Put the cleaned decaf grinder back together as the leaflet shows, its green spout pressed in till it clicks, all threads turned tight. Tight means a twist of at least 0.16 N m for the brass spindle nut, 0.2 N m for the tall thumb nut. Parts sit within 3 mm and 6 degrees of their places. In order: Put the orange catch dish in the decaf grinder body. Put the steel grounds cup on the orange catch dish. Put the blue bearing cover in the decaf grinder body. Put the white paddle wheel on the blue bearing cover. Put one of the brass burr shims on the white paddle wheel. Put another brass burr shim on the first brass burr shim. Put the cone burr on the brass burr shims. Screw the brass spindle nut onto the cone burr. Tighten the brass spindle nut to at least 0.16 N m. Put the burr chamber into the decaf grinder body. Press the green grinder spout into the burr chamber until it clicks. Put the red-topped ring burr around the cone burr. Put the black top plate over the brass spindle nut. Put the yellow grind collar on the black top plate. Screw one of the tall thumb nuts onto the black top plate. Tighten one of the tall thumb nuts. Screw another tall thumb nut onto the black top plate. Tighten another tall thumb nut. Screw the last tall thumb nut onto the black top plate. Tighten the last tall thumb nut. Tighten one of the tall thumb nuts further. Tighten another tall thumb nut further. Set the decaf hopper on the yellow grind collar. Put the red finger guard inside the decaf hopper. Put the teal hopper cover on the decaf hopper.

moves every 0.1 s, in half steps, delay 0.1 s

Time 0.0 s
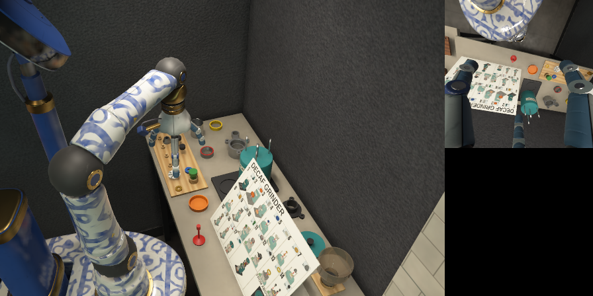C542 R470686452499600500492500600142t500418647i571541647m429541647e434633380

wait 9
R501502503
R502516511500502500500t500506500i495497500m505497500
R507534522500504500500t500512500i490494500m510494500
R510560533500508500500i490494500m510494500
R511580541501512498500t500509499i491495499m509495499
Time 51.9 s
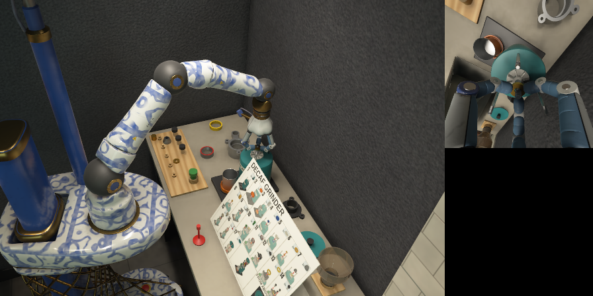C542 R536741519500600500593500536020t500480632i516508632m485509632e466649488

R498516499
R498510499
R500508500
R500506500
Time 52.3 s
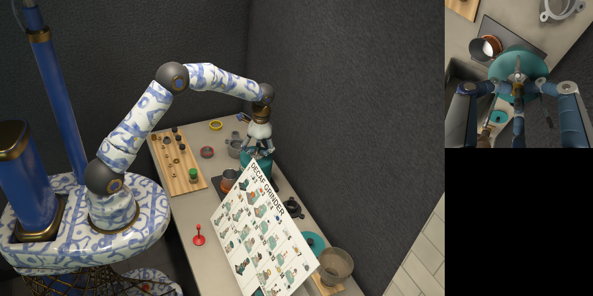C542 R535745519500600500593500536020t500480632i516508632m485509632e467651489

hold
hold
Rt500501499i498499499m502498499
Rt500499500i499500500m501500500
R500498500i501500500m499501500
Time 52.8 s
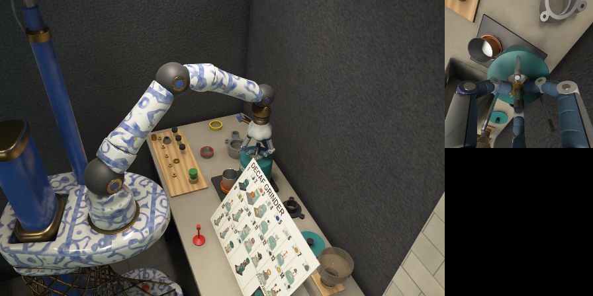C542 R536746519500600500593500536020t500480632i516508632m485509632e468651489

R498496499t500498500i502501500m498501500
R498492499t500497500i503502500m497502500
R500488500t500493500i507505500m493504500
R502474501t500495500m493504500
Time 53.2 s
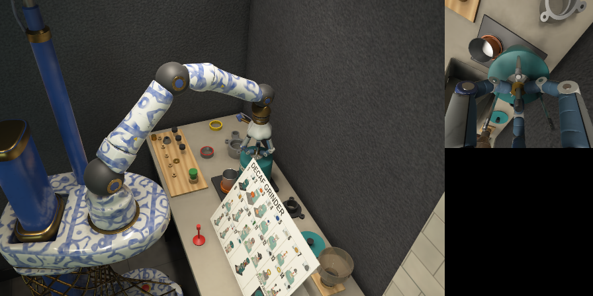C542 R535745519500600500593500536023t500479632i516509632m484509632e467651489

R500456500
R498436499t500499501
R492428502
R469440511499504502500
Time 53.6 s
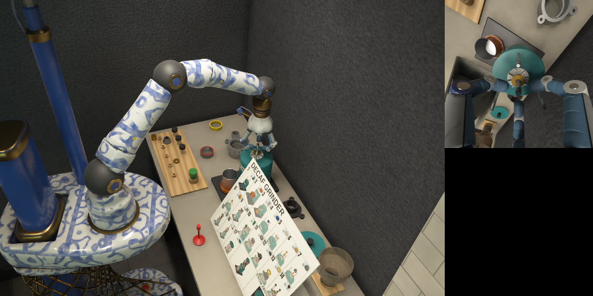C542 R535736519500600501593500536037t500473632i523513632m477513632e465648487

R445462519499510502500
R423488526498516499500
R411512530500518500500
R404530533500520500500
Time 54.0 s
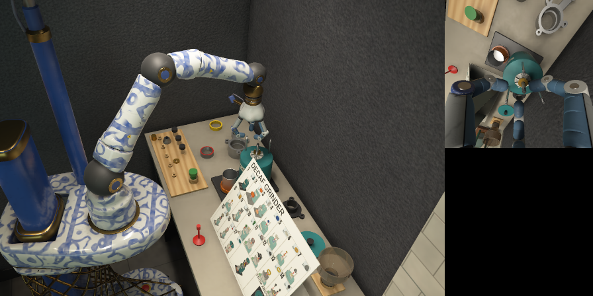C542 R525728523500600500596500530038t500473633i523513632m477514632e457641486

R407538532500522500500e446482513
R408544530500522500500
R411548530502522501500
R414550529502522501500
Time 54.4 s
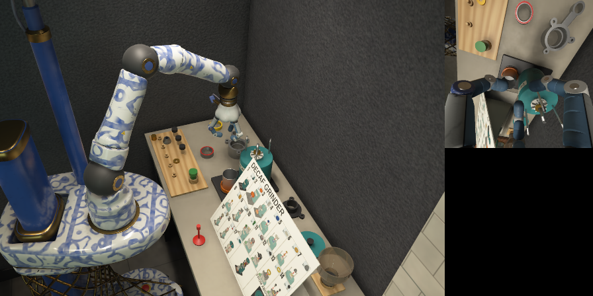C542 R505736529501600500599500514038t500473633i523513632m477514632e445637488

R415552528502522501500
R415556528499522502500
R416558529499522502500
R419560528500520500500
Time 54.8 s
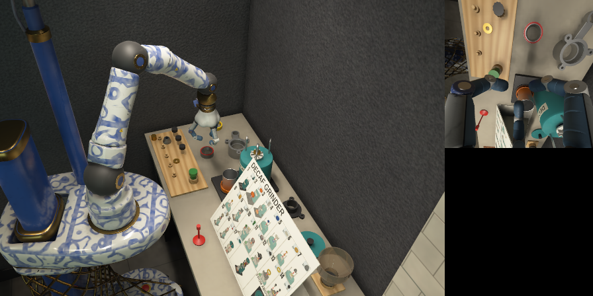C542 R487747535500600500600500498038t500473633i523513632m477514632e438637492

R420562527503520499500
R421566525502522501500
R423568526502522501500
R431568524502520501500
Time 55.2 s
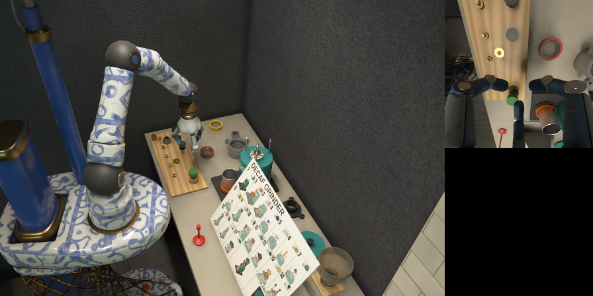C542 R470761541500600500598500482038t500473633i523513632m477514632e432640499

R439568520500518500500
R458560513500514500500
R476546508503508499500e488526526
R491524503
